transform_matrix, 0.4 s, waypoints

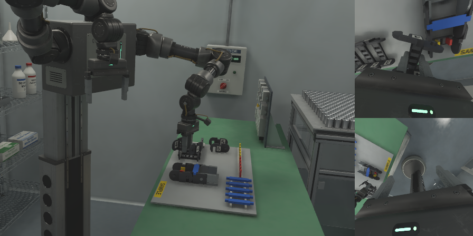R 391 -260 408, 0 0 -100, -33 -94 0, 110. L 377 249 107, 0 -1 -100, 4 -100 1, 27. Base. Camera 1268 -1162 687, -54 80 -26, 82 57 6
right matrix: 0.943 -0.333 0.004 0.391 -0.333 -0.943 0.004 -0.260 0.003 -0.005 -1.000 0.408; gripper: 0.110
left matrix: 0.999 0.039 0.001 0.377 0.039 -0.999 -0.005 0.249 0.001 0.005 -1.000 0.107; gripper: 0.027
base: 0.000 0.000 0.000

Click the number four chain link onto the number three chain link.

right matrix: 0.943 -0.333 0.005 0.390 -0.333 -0.943 0.003 -0.260 0.004 -0.004 -1.000 0.408
left matrix: 0.903 0.430 0.001 0.346 0.430 -0.903 0.002 0.317 0.001 -0.002 -1.000 0.086; gripper: 0.000
